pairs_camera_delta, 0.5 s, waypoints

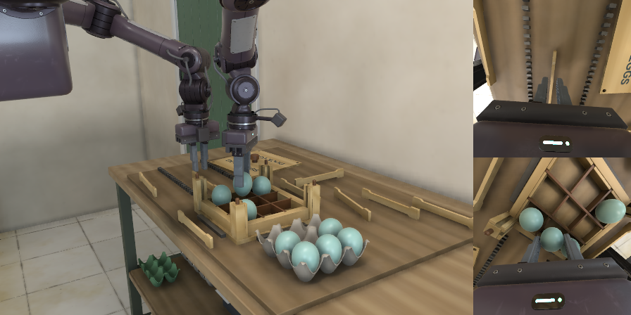R 13 49 1021, 0 97 24, -27 24 -93, 44. L -101 23 1202, 4 96 28, 88 -16 45, 16. Base. Camera 416, -3 -96 -28

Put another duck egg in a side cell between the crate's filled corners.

R: position x=-3 y=-4 z=-3 rotation rx=+0.8 ry=+0.1 rz=-0.6 grip=-8 | L: position x=+0 y=+0 z=+0 | base forward=+0 left=+0 turn_left=+0.0
